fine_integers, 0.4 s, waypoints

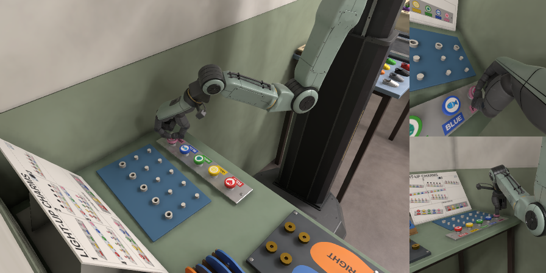R 505 -306 854, 1 -2 -100, 50 -86 2, 0, tips 22 47 128, 25 62 130, 8 53 88, -13 48 79. Camera 1038 282 1535, -58 -48 -65, -65 76 1
50498,-30620,85370,30146,8154,96,0,2230,4662,12848,2527,6214,12999,811,5266,8845,-1320,4844,7861

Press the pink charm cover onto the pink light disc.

50427,-30512,84168,30172,8163,60,0,2329,5319,12549,2637,5495,12644,818,5275,8179,-1319,4847,7303
